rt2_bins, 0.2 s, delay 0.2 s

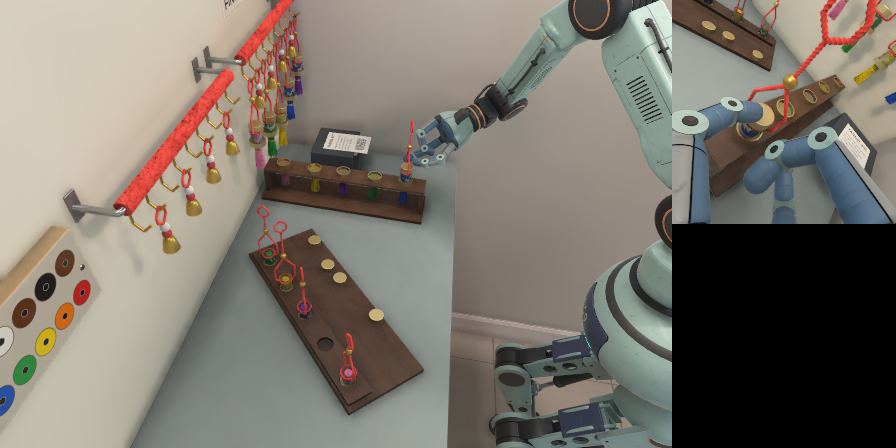R 457 -240 923, 77 53 -36, 59 -81 6, 38, tips 0 -30 142, -18 -11 95, -26 15 147. Base. Camera 418 679 1564, 16 -70 -69, -97 -23 0

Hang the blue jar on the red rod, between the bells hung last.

0 124 128 126 114 121 126 188 128 128 128 128 128 128 128 128 128 128 128 128
